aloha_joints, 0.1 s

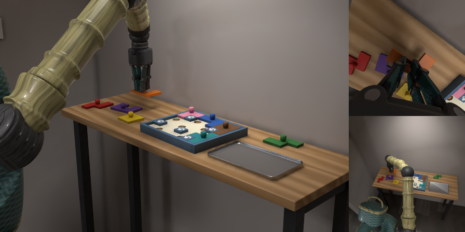R joints 130 -1 39 75 -32 -65 33, 838 96 92, 2 0 -100, 17 -99 1, 15. Torso joints 480. Base. Camera -531 -1276 597, 71 63 -31, 66 -75 -1
[2.273, -0.014, 0.681, 1.306, -0.563, -1.134, 0.574, 0.14, 0.480, 0.000, 0.000, 0.000]

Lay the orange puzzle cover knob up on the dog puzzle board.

[2.330, 0.070, 0.662, 1.449, -0.587, -1.095, 0.581, 0.09, 0.480, 0.000, 0.000, -0.001]
